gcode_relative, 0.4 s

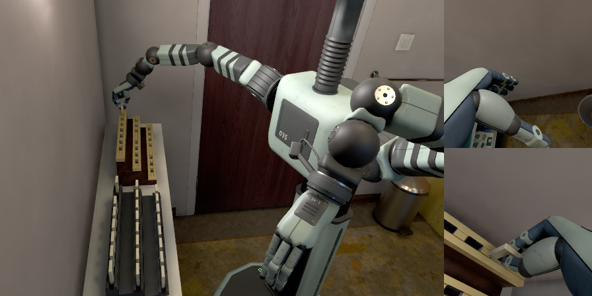R 390 -733 164, 3 5 -100, 88 -48 0, 4, tips 13 27 104, 20 43 106, 5 45 105, -9 37 47. L 461 341 434, 0 0 -100, -96 -29 0, 81, tips 13 10 103, 18 -89 104, 3 -89 105, -11 -90 102. Base. Camera 767 573 862, -48 -68 -55, -85 52 10

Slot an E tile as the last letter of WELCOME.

T1 G91 G1 X0.0 Y0.0 Z0.0 A0.0 B0.0 C0.0 S7.9
T1 M100 (thumb) -0.4 -5.4 1.3
T1 M100 (index) -0.3 3.5 1.8
T1 M100 (middle) 0.1 3.8 1.0
